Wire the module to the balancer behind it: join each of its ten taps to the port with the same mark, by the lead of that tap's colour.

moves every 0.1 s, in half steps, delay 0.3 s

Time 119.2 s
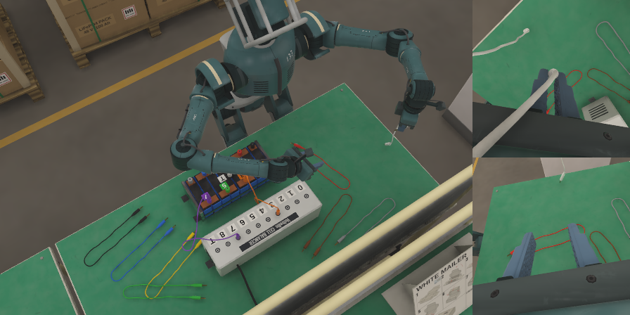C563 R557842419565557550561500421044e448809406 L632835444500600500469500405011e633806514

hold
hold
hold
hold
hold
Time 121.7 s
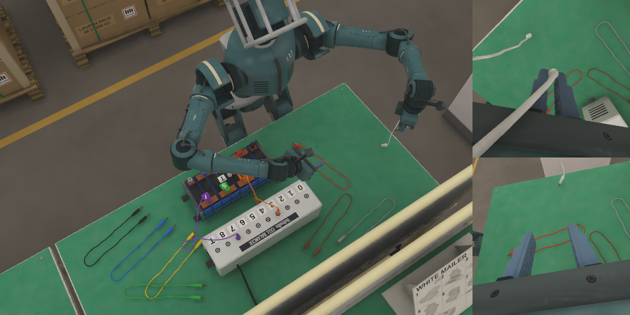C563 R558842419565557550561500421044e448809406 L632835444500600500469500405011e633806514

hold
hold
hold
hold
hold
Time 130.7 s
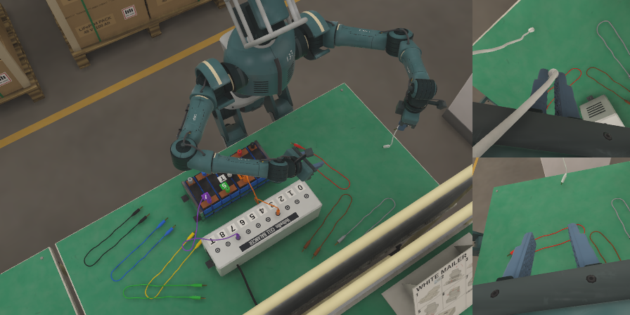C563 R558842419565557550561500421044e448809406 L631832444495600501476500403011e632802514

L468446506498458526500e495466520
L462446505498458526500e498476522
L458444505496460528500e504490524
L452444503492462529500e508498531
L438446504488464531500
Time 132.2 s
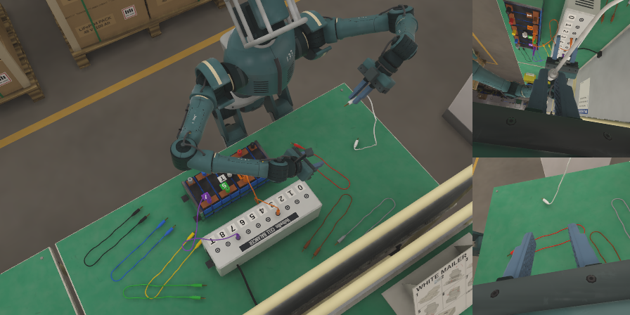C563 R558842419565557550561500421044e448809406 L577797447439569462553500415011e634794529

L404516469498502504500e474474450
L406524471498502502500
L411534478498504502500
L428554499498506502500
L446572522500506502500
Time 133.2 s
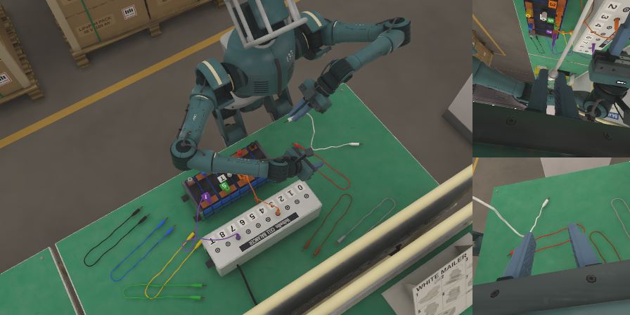C563 R558842419565557550561500421044e448809406 L534817443433564463547500412011e628792511

L483590543500508498500
L492586550502508496500
L502576552502510496500
L507556543502508496500
L506538529502506496500
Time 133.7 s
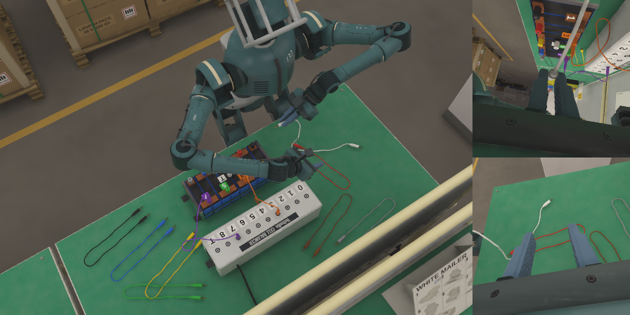C563 R558842419565557550561500421044e448809406 L528843454431564468542499409011e629796511

L503518512
L502506504
hold
hold
R523506520506504494500 L519506511506506496500
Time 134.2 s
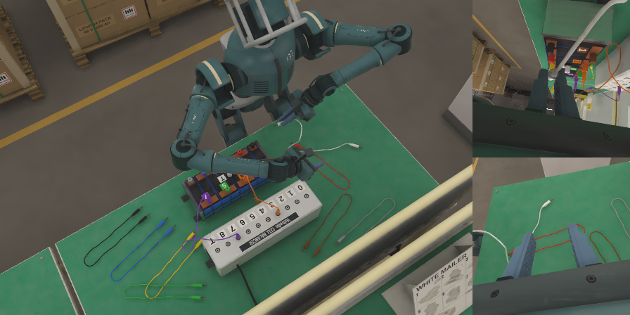C563 R558842419565557550561500421044e448809406 L529854462431567472537500407011e631800512

R545514543513508485500e519518493 L540512527514516495500
R568524565518512479500e525528492 L559512546518522495500
R579532576516516477500 L568510561520524497500
R580544580513518481500 L565502567518524499500
R577554578509520485500 L560490564516522501500
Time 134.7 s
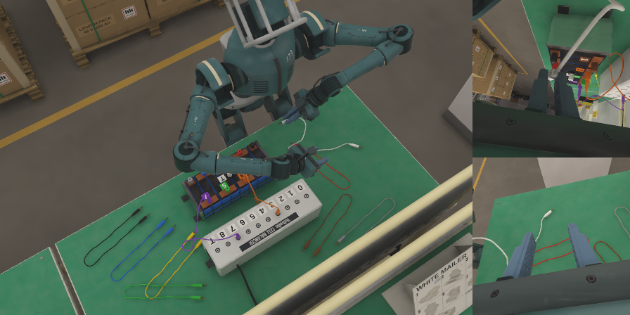C563 R566845427573547550556501417044e451813405 L537856468431571485528507404011e635806519

R569566575505522492500 L548480556512518503500e510508561
R563574573500524498500 L539476549510514505500e504502552
R557584568498522504500 L531472542508512507500e501500544
R552592560497522510500e638454536 L525470538506512506500
R550596556495526518500e650456557 L520472533505510508500
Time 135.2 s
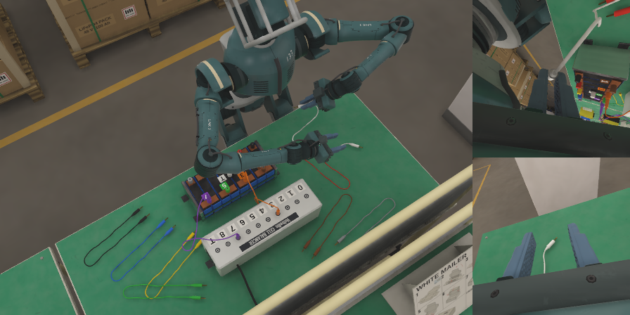C563 R586860449586535538540502408044e472815404 L551853484428569507510520403011e639812538

R548598552492528524500 L514480531505506508500
R549600544490528525500 L506490525503502508500
R548594532490526523500e610510582 L497500514503500508500
R539572517495518516500e563540547 L492506503502498506500
R526548504499508508500e525544516 L492508495500496502500
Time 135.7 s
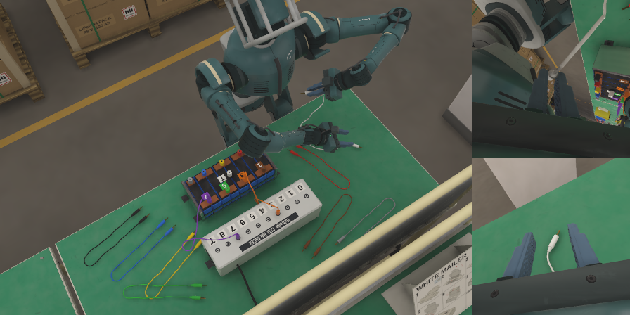C563 R600887464585551516517502401044e511806421 L556847493424563515501525403011e639813547

R512522497e504524500 L494506496
Re498510498
hold
hold
hold
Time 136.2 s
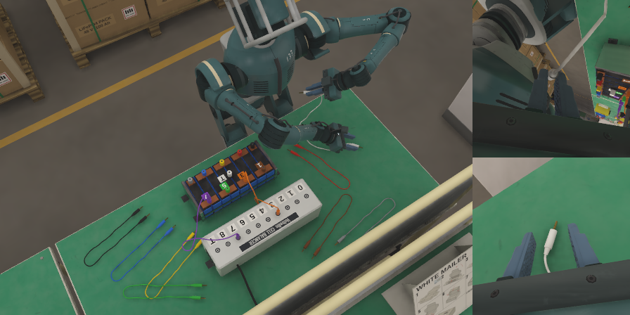C563 R606898465581557508509500400044e519814427 L555848493422561514502525403011e639814548

hold
R508514507500502500496e508522505
R515530511498504500488e506544502
R513532511498504500500e504548504
R506528506e502540502
R502518502e496528498
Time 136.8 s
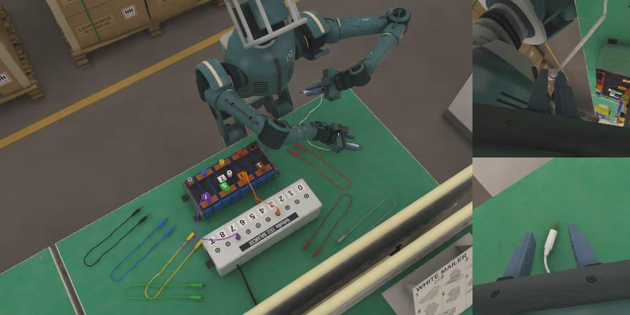C563 R607900466581558507508500400037e520818427 L555848493422561514503525403011e639814548

R500512500e494520496
hold
hold
R500508498500502502468
hold
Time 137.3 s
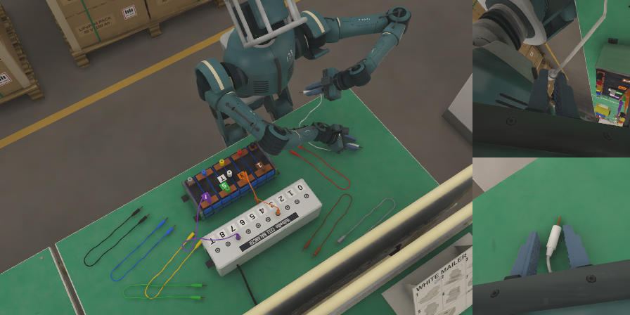C563 R608905468582557505507500400032e519825426 L554848493422561514503525403011e639814548

hold
hold
hold
hold
hold
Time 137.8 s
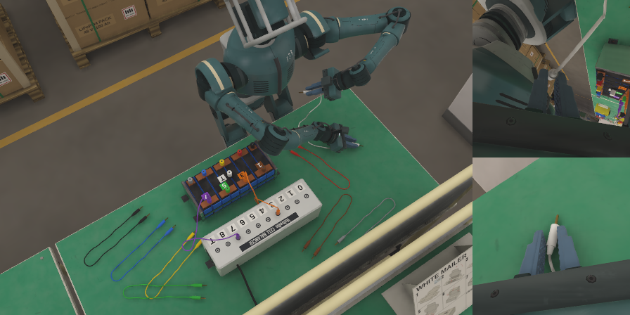C563 R608905469582557506506501400011e520825427 L555848493422561514503525403011e639814548

hold
R498476478500506502500e485486485 L502494504497512492500
R491446459500514504500 L499486510491526481500
R481428434502524504500 L492482503488532475500
R470430410506532504500 L488484495486536475500
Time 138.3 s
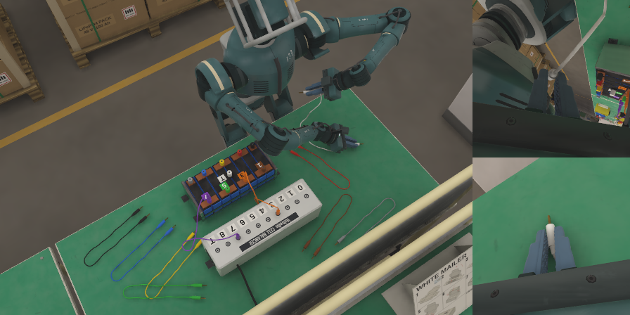C563 R608905468582557505506501400011e518824425 L555848493423562515502525403011e639813546

R466436393508540507500 L487486483483538479500
R462444387507544509500 L484486475481536483500
R458450387507548509500 L480488472481536485500
R456450387507550509500 L478490468481538487500
R450450388509554509500 L475490462479540488500
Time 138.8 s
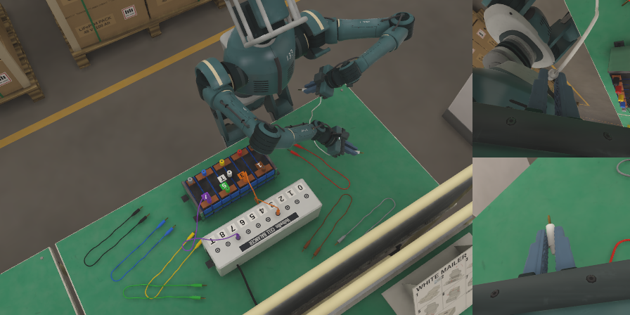C563 R601887445577562484477504403011e509805419 L552844492445579527474514404011e636803526

R445450394511556509500 L471490458477540488500e457468427
R441450396513556509500 L467492454477542490500e453468430
R435450397515558509500 L465492451478544492500
R431454401517560509500 L464492449476546494500
R425458404519560509500 L462494447476546494500
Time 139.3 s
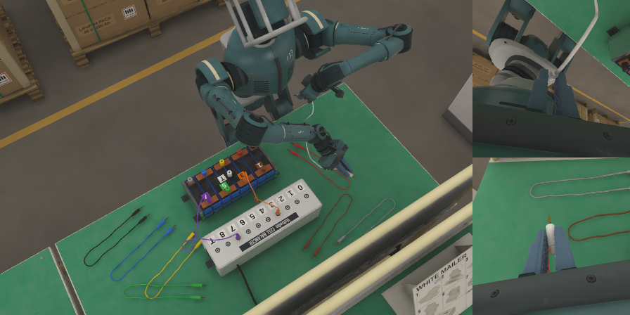C563 R588874414556570457433508426011e498789418 L545841482466590526442502419011e626795505

R420462408524560508500 L458496447476546494500
R416466412526558504500 L456496445476546496500e444490448
R414470416528558500500e442520472 L454496447476546498500e445488456
R412472417528558498500 L452496446476546498500
R410478419530556494500 L450498446474546498500
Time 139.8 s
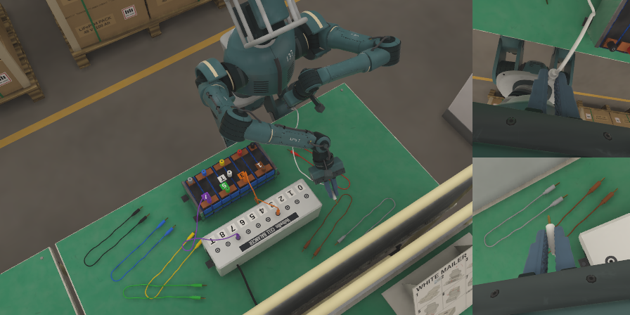C563 R567862388522583449404510475011e485784416 L534839467481597518412492453011e611791488

R409478421531554490500 L449500450474546498500
R409482423529554488500e455518487 L447500452474546500500
R409486423529556486500e461518491 L445502454474544502500
R409490425529554482500e463524489 L445504456472544504500
R407490427528554478500e461528489 L443504456470544504500
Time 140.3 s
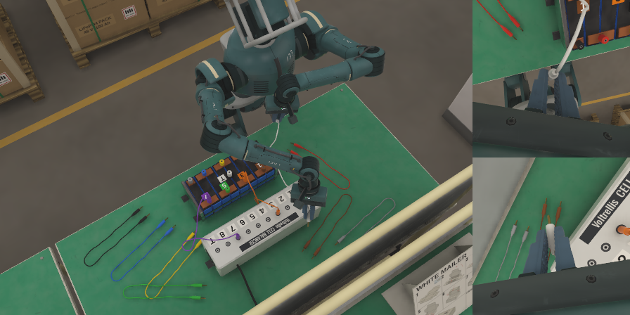C563 R543855366504595468406514531011e470791410 L521838453488599501401488498011e596790478

R405494431526554476500e459530491 L439506456470544506500
R400496439526554472500e457530491 L435510455469544508500
R397500450526552470500e446530498 L435514455469544510500
R390502462524550468500e436530497 L435518455471544510500
R387504478525546466500e419530508 L437522453473542512500
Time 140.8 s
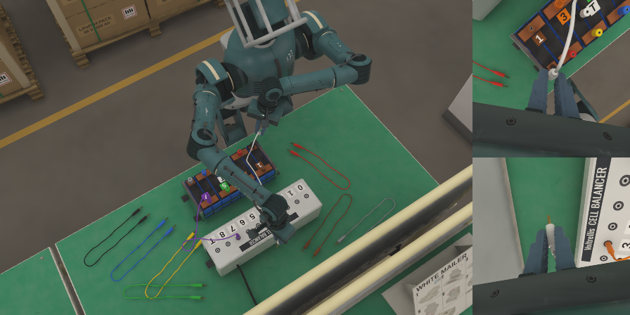C563 R518852346513599491438515577011e459798407 L505840441480596481410490542011e586793473

R386508494523542464500e405530515 L439530452475540512500
R389522508521538463500e394534528 L443546452479538513500
R395534516517532465500 L447564454483534513500
R420550520512520475500 L464580467487524509500
R450556522507510486500 L481582483494512506500
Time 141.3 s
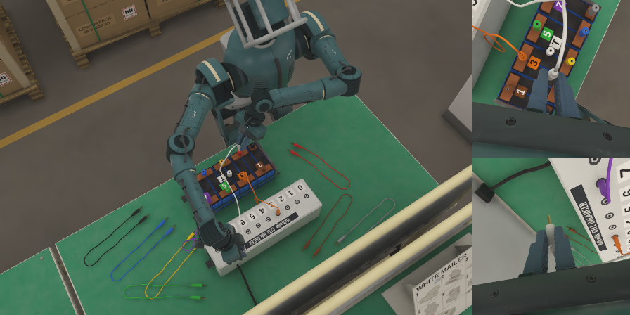C563 R488853339543590502482507598011e436807410 L488846428461587469434497575011e579805467

R472544528 L494554494498506504500
R478524530
R486510521500500500500
hold
L500500500
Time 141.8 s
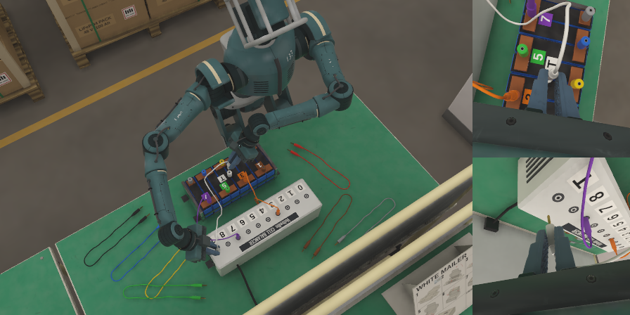C563 R471865346557582502497500600011e419814418 L481864421451582470448500585011e578816465

hold
R500502502 L500502500
R504510504 L500510500
R506518506 L500518500
R504518504 L498518500
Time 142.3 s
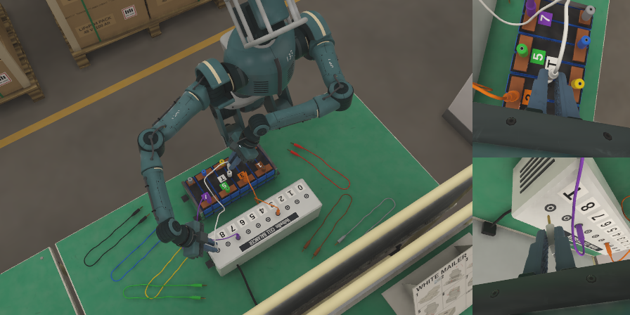C563 R470866347557582501497500600011e418815419 L481863421451582470447500585011e577816465

R500512502 L498514500
R500510500 L500510500
R500510500 L500510500
hold
L500502500
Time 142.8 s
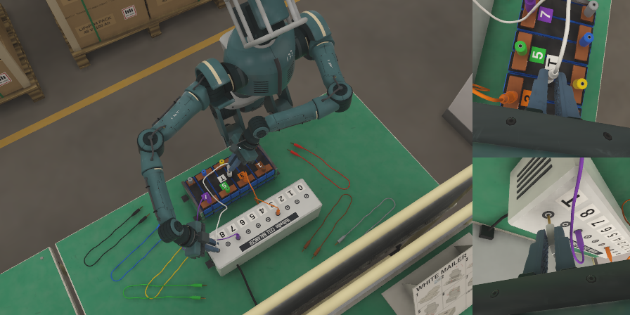C563 R471870349557582501497500600011e418816420 L480867421451582470447500585011e577818465

hold
hold
R502512500 L500510500
R502522500 L500518500
R500528500 L500522500
R500530500 L500524500
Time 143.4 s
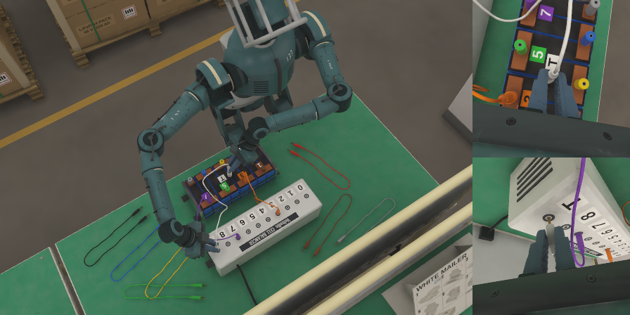C563 R471871349557582501497501600011e418816419 L480869421451582470447500585011e577819465

R500536500 L500526500
R500542500 L500530500
R500540500
hold
L500526500
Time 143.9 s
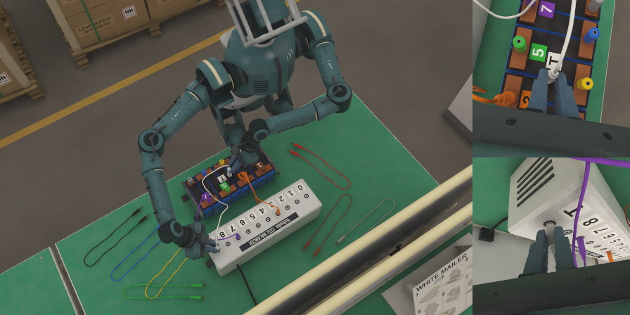C563 R471874348559581500497502600011e418818419 L480872421450580468447500585011e577821465

hold
R500532500
R500520500 L500516500
R502508500e504488498 L500506500
R502502500e502488500 L500502500
R502498500 L500498500
hold
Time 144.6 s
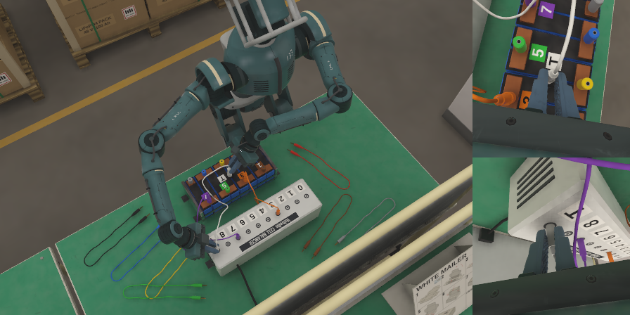C563 R471874348558581501497501600011e418817419 L480872421450581469447500585011e578821465

hold
R502498500500500502510 L500498500500500500510
hold
hold
hold
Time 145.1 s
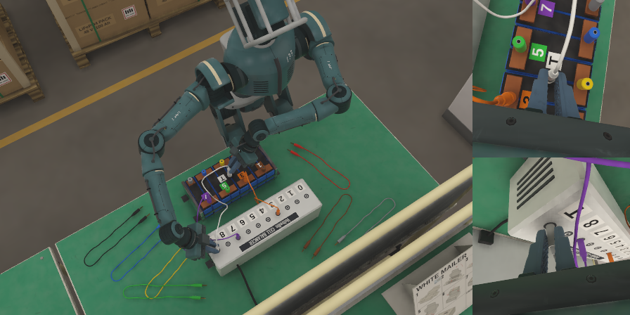C563 R471874348557582502497500600013e418816419 L480871421451582470447500585015e577820465

R490488499 L508488505
R474464500 L523464514
R466442502 L535438521502496498500
R470430502498500500500 L538420525506492496500
R484428503498500500524 L538408527511484493524
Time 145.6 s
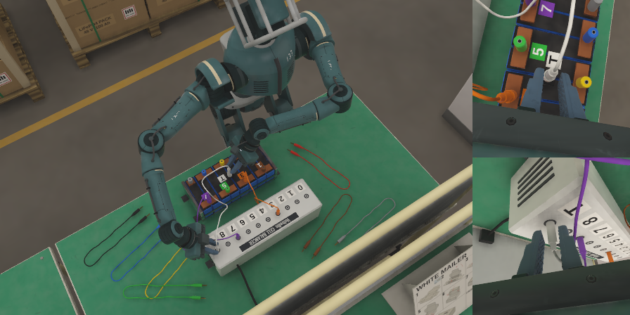C563 R469870348557582501497500600021e417815420 L483868422451582470447500585021e580818466

R504432504496500502500 L538406527519472489500
R520440507496500506500 L545416521527458484500
R529450512497500508500 L559438518535448480500
R531464516499496508500 L571466513539444481500
R529478520501494510500e508480497 L584494508539442483500
